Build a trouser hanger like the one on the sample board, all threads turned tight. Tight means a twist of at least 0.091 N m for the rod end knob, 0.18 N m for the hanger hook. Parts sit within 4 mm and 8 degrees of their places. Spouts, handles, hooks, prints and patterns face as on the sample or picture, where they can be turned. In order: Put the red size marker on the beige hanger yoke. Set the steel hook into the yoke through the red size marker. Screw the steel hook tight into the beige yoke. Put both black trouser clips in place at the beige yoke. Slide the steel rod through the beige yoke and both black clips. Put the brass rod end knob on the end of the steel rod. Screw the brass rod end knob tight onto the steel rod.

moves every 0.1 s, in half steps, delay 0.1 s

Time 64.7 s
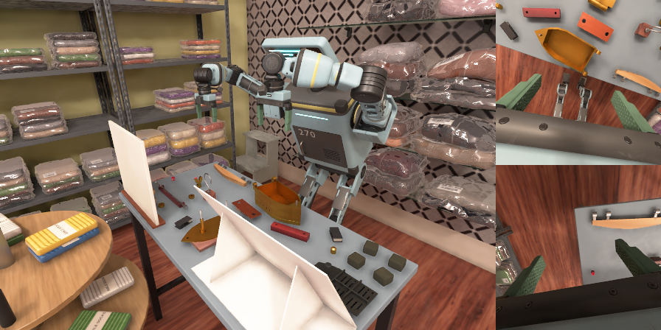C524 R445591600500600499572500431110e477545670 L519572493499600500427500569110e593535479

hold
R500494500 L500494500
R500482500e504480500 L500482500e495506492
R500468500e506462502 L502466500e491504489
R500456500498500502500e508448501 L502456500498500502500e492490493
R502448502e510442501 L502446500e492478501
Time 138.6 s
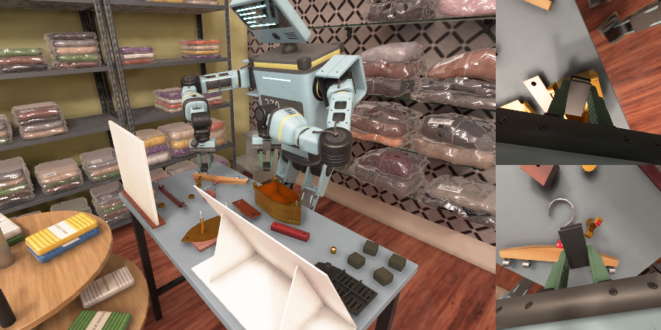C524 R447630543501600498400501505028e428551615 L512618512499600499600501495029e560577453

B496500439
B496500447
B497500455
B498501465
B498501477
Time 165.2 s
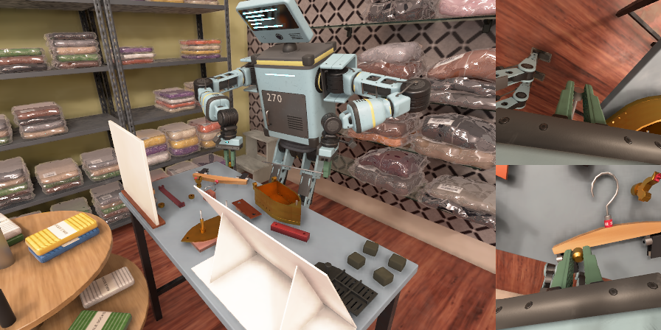C524 R476629538501600499406501534016e443555606 L574632509500600499451499413016e649550509

R495540486 L489578545502476502500
R499520492 L490560533500482502500
L490542521500490502500
R500500500 L493522510
hold
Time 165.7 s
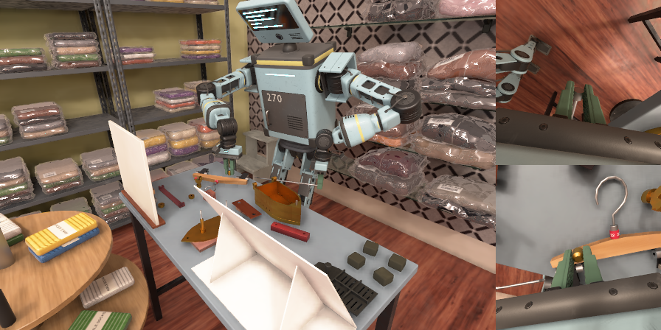C524 R475636535501600499406501534016e446560604 L571649518499600499467499406016e641560505

hold
hold
R514500531 L496500500500498500500
R526500560 L490502501
R529500574 L486502503
R530500576 L486502503500500500500
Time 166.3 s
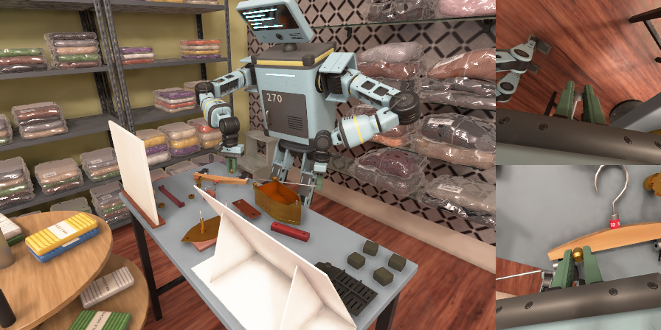C524 R478636542501600499406501534016e443560608 L570649518499600499468499405016e639561505

R529502566 L488502503
R522502552 L490502501500500500500
R512500529 Le490498495
L498500500
hold
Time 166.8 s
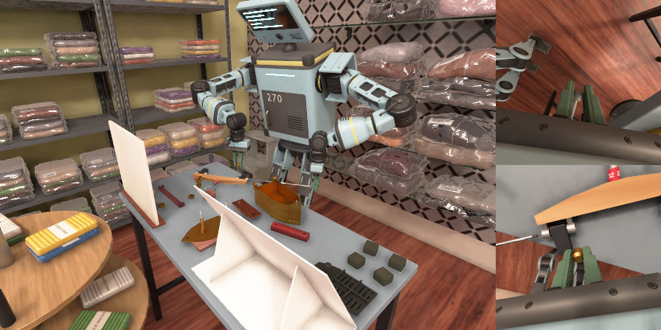C524 R484637557501600499406501534016e437560615 L568650519500600499468499405016e636562503

hold
L498500504
L494502506
L492502505
L494502504
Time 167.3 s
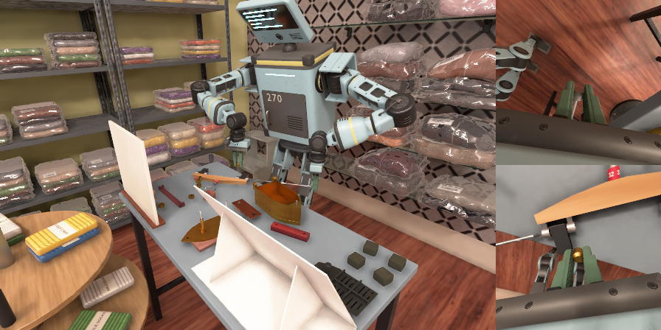C524 R484636557501600499406501534016e437560615 L567650519500600499468499405016e635562503

L494500504
L494500504
L494500502
L494502502
L494500504
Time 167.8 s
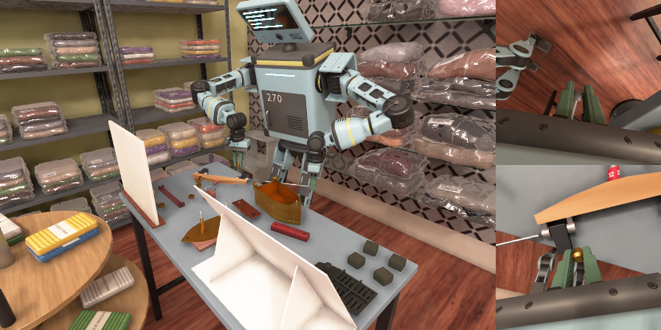C524 R484636557501600499406501534016e437560615 L565651520500600499468499405016e633564502

L494498502
hold
hold
hold
L496502502
L494502504
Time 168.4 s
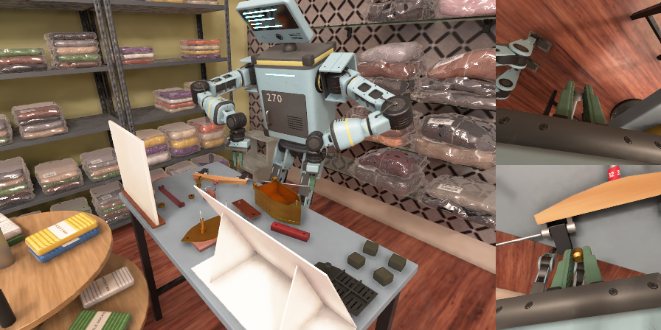C524 R484636557501600499406501534016e437560615 L564651521500600499468499405016e632564502

L492502503
L492502503
L492502503
L494500504
L494500502
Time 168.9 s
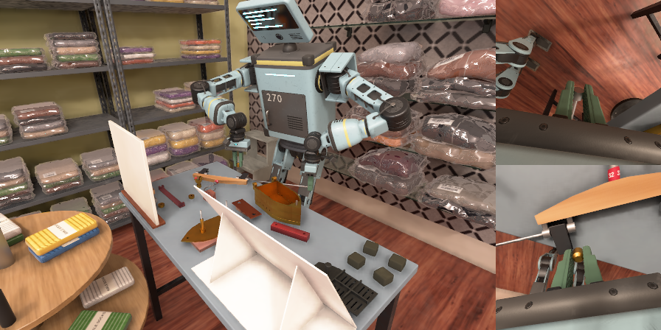C524 R484636557501600499406501534016e437560615 L562651521500600499468499405016e630565501

L494500502
L494498502
L494498502
hold
hold
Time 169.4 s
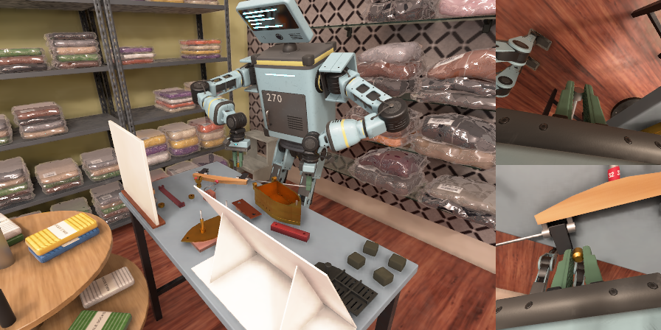C524 R484636557501600499406501534016e437560615 L560651522500600499468499405016e628566501

hold
L492500503
L484498505
L479498507
L479498507
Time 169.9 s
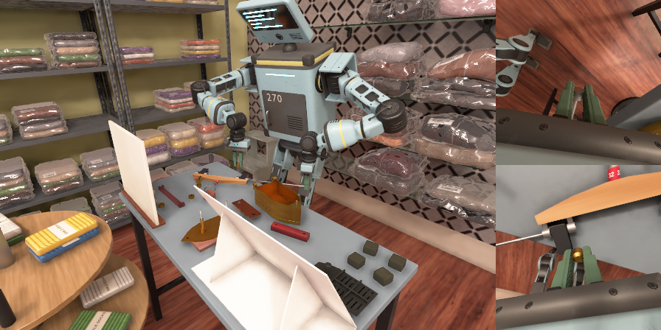C524 R484637557501600499406501534016e437560615 L558651523500600499468499405016e626567500

L482498505
L486498503
L492500503
L494500504
L494500502
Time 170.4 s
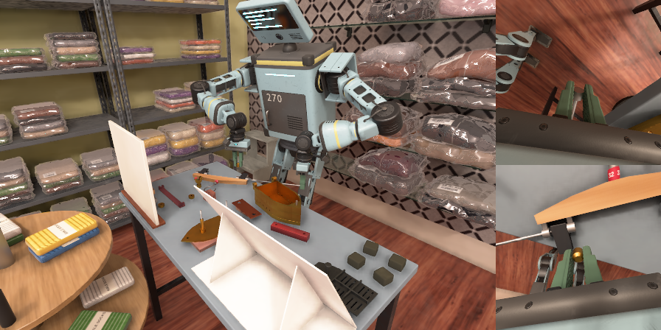C524 R484636557501600499406501534016e437560615 L554651524500600499468499405016e622569499

L494500502
L494500502
L494500504
hold
hold
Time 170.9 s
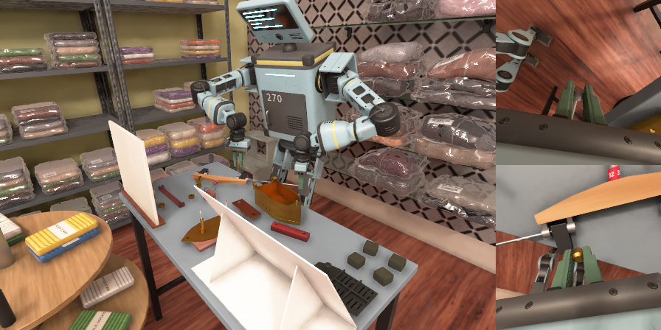C524 R484636557501600499406501534016e437560615 L552651525500600499468499405016e621569499

hold
R471500512e484490521 L481500507
R440500526e471486544 L461500513502500502500
R421500532e466488556 L445500518
R417502532e468488560 L436500521
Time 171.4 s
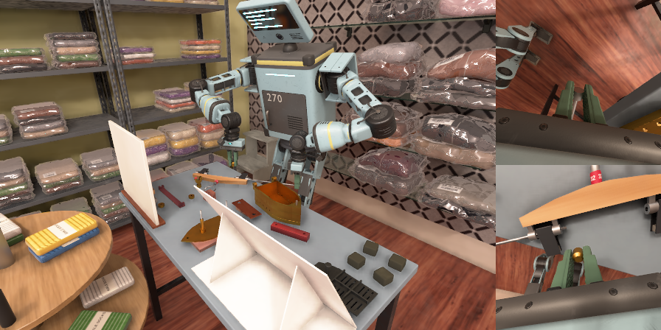C524 R476637561501600499406501534016e434558619 L547651526499600500468500405016e616571499

R419502532 L432500523
R419498532 L430498525e426514501
R419500534 L430500527e423512504
R417500534 L430500525
R419500534 L438500522
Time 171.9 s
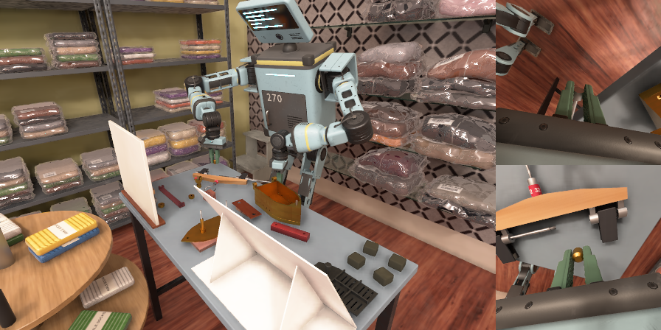C524 R453637569501600499406501534016e427555636 L528651533499600500468500405015e596576499

R423500532 L449500518
R436500525 L463498513
R451500518 L477498508
R471500512 L490500503
hold
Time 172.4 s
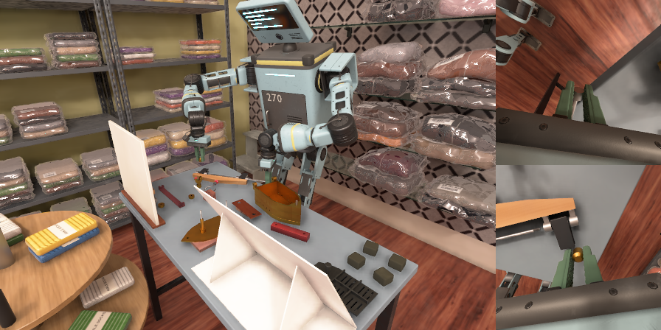C524 R435637576501600499406501534016e424554648 L517651537499600500468500405015e584578501

R500500500502500500500
hold
hold
L496498502
L494498502
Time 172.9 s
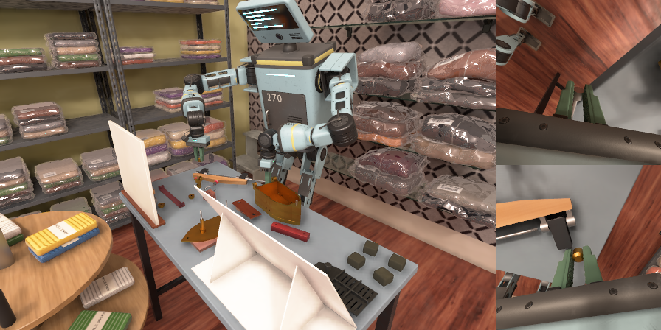C524 R435637577501600500406501534016e424554648 L517651537499600500468500405015e584579501

L492496503
L492498503
L494498502
L494500502
hold
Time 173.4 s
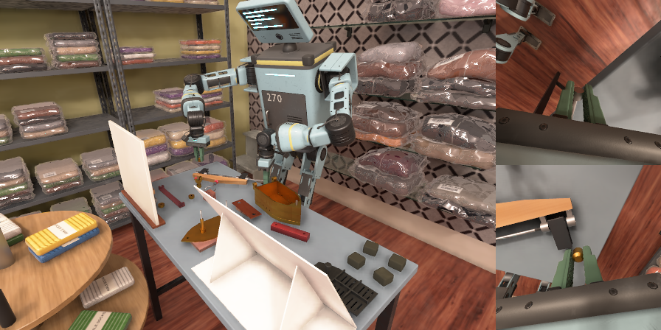C524 R435637577501600500406501534016e424554648 L515651537499600500468500405015e582579502

L496502502
L496502504
L494500504
L494500502
hold
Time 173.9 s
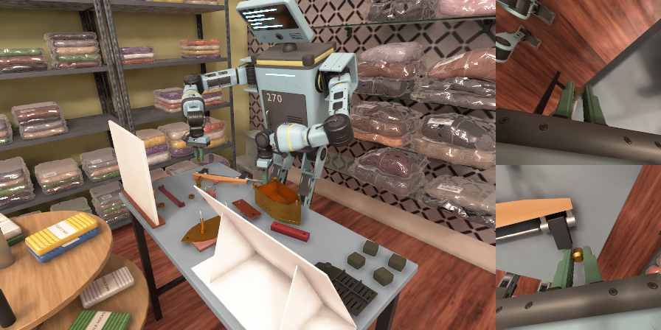C524 R435637577501600500406501534016e424554648 L514651538499600500468500405015e581579502

L498500502
hold
hold
hold
L496500500
L494502500
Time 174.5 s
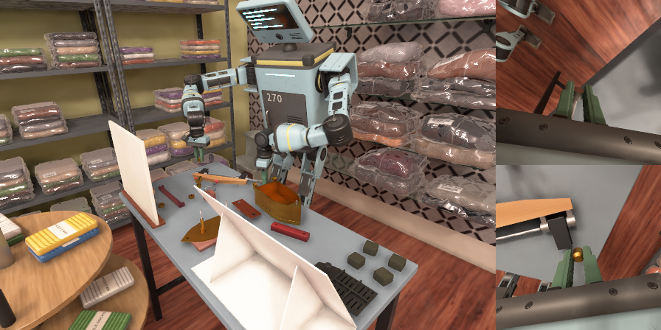C524 R435637577501600500406501534016e424554648 L513652538499600500468500405015e580579503

L492502501
L492500503
L494500504
L494500504
L494500504
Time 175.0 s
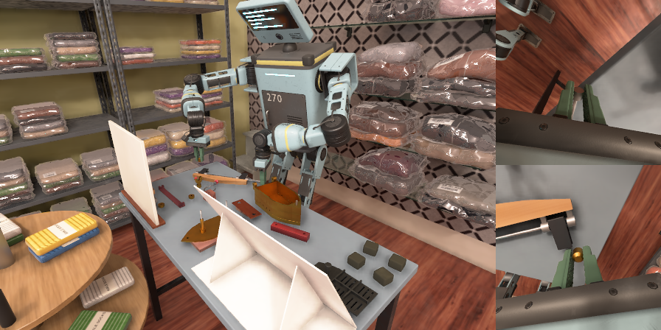C524 R435637577501600500406501534016e424554648 L511652539499600500468499405015e578580503

L494500502
L494500502
L494500502
hold
hold
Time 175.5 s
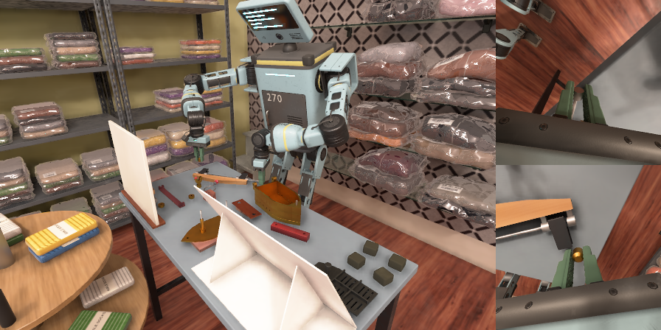C524 R435637577501600500406501534016e424554648 L510652539499600500468499405015e577580504

hold
L492498503
L484498505
L477498506
L477496508
L481496509
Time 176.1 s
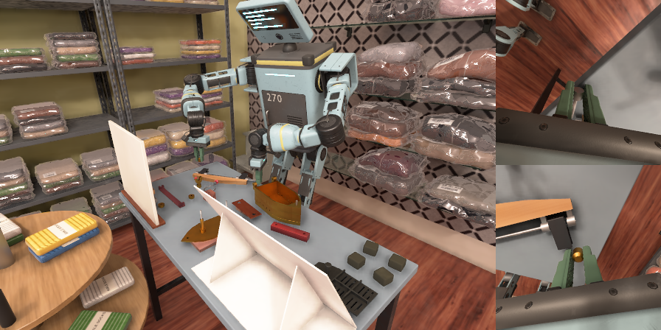C524 R435637577501600500406501534016e424554648 L506652540499600500468500405015e574580505

L483498507
L484500505
L484500505
L482500505
L481500507
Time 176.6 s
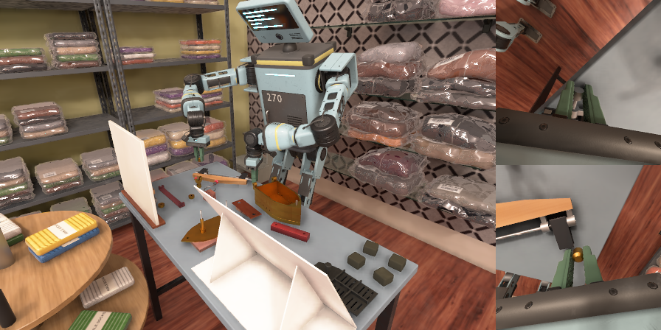C524 R435637577501600500406501534016e424554648 L501651542499600500468500405015e569581507

L481500507
L484500505
L488500505
L492502503
hold
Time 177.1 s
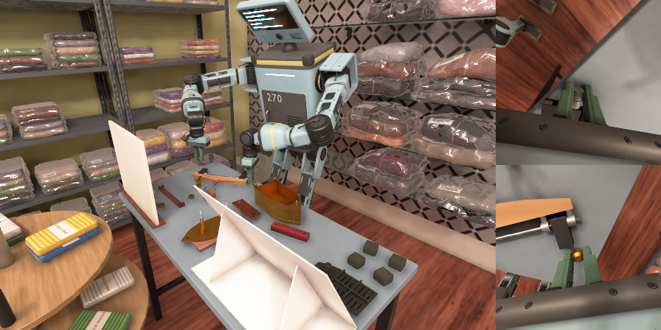C524 R435637577501600500406501534016e424554648 L497652544499600500468499405015e565581509

hold
hold
L500500500500500500513
hold
hold
hold
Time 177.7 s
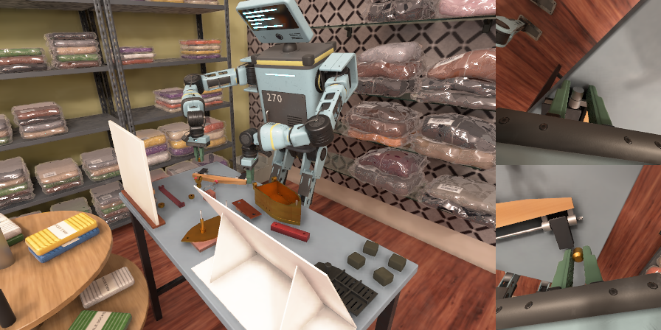C524 R435637577501600500406501534016e424554648 L497652544499600500468499405028e565581509

R504496502494500496500 L500488500
R508492507485500487500 L500466500
R511490511477500480500 L494454500
R513488513474500478500 L484454503
R513486515472500476500 L465464507
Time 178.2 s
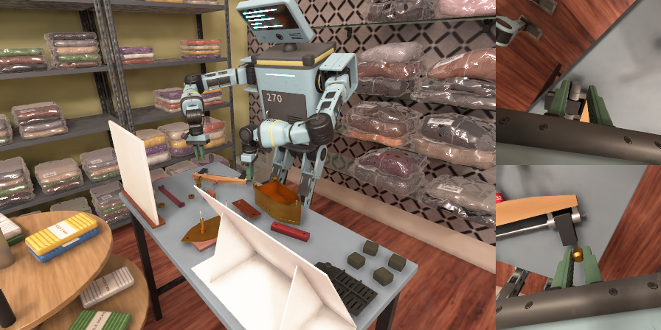C524 R437635578509599490406512533016e423555655 L496646544499600500468499405028e564578508

R513484513472500476500 L439480510
R513484513472500476500 L419494512500500500540
R513484515472500476500 L409502515500500500540
R511482515474500478500 L411508515500500500540
R511482513474500478500 L419512514500500500529
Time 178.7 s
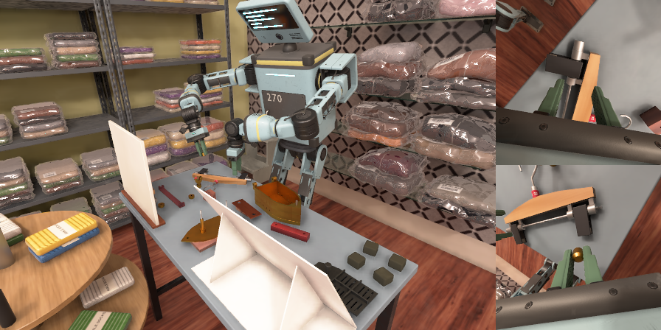C524 R440631582531588464412541526016e424557674 L479641547499600500468500405052e550576516

R513482513472500476500 L437516509
R513482515472500476500 L462520505
R513480517474500478500 L482518503
R513480515474500478500
R511480515472500476500
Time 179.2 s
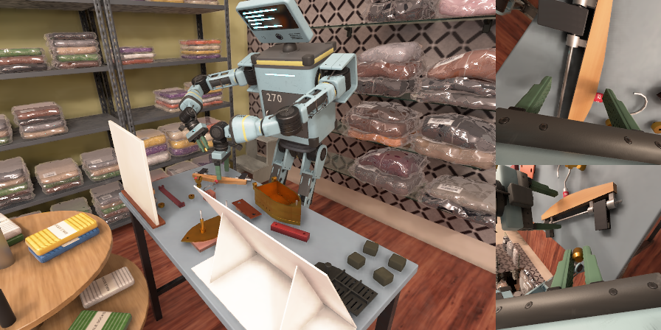C524 R443626586547568444424564512016e428559687 L464645549500600500468500405081e538576529

R511480517472500476500 L500500498
R511478517472500478500
R511478515472500478500
R509478517472500476500e509508515
R511476517472500476500
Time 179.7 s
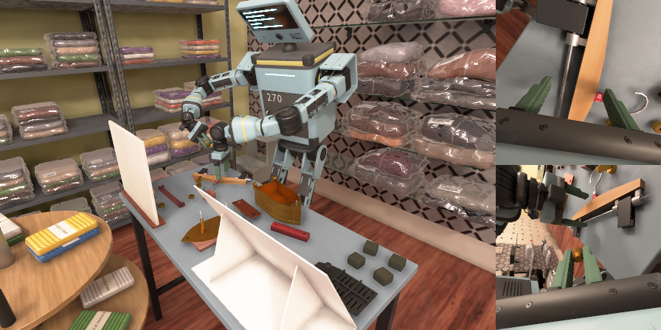C524 R446620590559539429439579493016e432563695 L464645549499600500468500405081e538576529

R509476517474500478500
R509478519474500478500
R507480517476500478500
R507484513479500482500
R503488508487500489500
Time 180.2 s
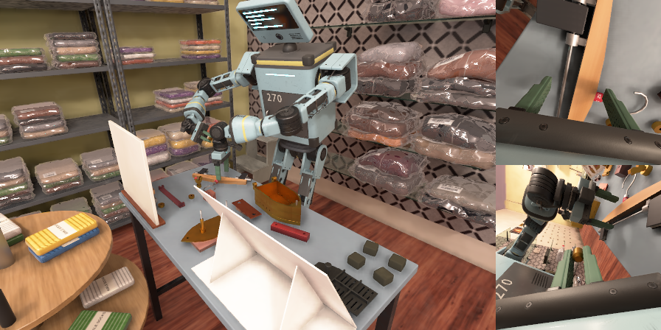C524 R448614595564507423457586472016e434566697 L464645549499600500468500405081e538576529

R502496504494500496500
hold
hold
hold
R500500500473500534500 L502516496498500500500
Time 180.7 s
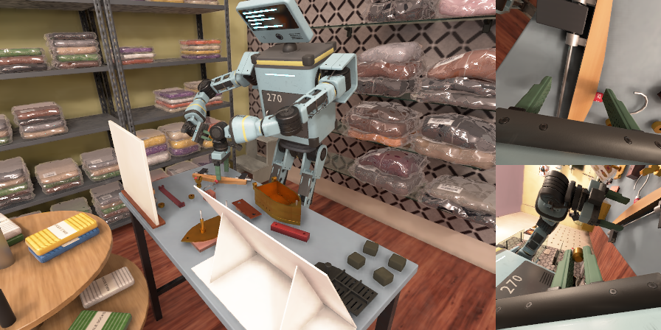C524 R448612597564499423462586467016e435568697 L464645549499600500468500405081e538576529

R500500500445500568500 L502530494
R502500500436500578500 L502530496
R500500500434500577500 L500524498
R500500500434500579500e502506500 L500516500
R500500498434500579500 L500506500500500500460
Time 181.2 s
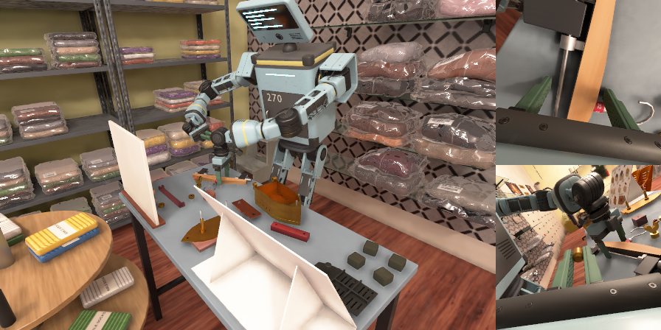C524 R448612597564499423425522438016e436570699 L465652548500600499468499405081e538578530

R500498498434500579500 L500502500500500500460
R500500500438500574500 L500500500500500500460
R500500500463500545500 L500500500500500500460
L500502500500500500460
L500502500498500500460
